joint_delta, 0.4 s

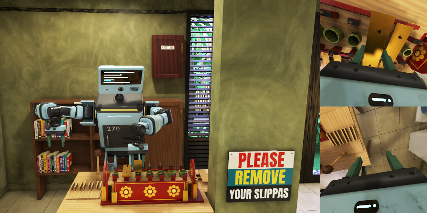R joints 139 64 -102 104 -79 95 -140, 481 -368 1013, 0 0 -100, 0 -100 0, 70. L joints 124 16 -102 57 101 -85 40, 646 139 936, 0 0 -100, 0 -100 0, 48. Torso joints 402. Base. Camera 2189 156 1538, -98 7 -17, 7 100 1

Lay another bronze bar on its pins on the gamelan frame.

R500501500501500500500500 L495504500507496504503488 B500500500
